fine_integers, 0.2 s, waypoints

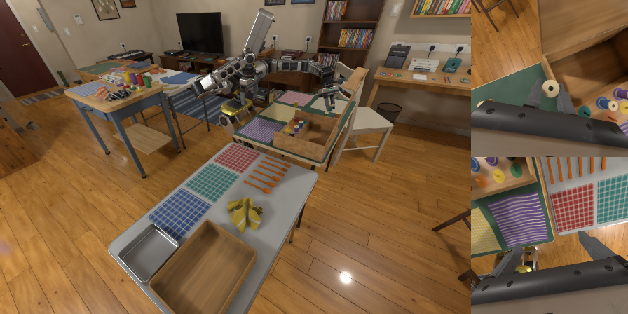R 282 -336 282, 0 0 -100, 6 -100 0, 110. L 620 42 156, 43 -26 -86, -53 -85 -1, 27. Base. Camera 899 -1179 728, -52 57 -63, 78 63 -7
28206,-33551,28185,-31379,-866,30,11000,62026,4212,15630,27932,-8020,7583,2703,0,0,0

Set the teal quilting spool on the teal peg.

28198,-33569,28207,-31379,-863,23,11000,59013,1936,15632,28734,-5955,7716,49,0,0,0
